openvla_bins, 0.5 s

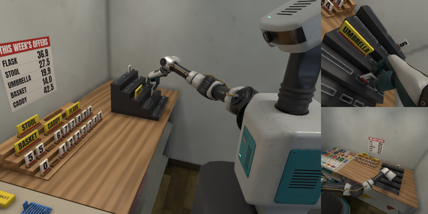R -49 -124 1322, -10 78 62, -96 -24 16, 3, tips 15 37 125, 24 55 125, 7 56 126, -10 43 56, -22 42 51. Base. Camera 619, 9 -89 -44

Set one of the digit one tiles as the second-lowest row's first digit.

127 138 132 129 128 128 0 128 128 128 128 128 128 128 128 128 128 128 128 128 128 128 128 128 128
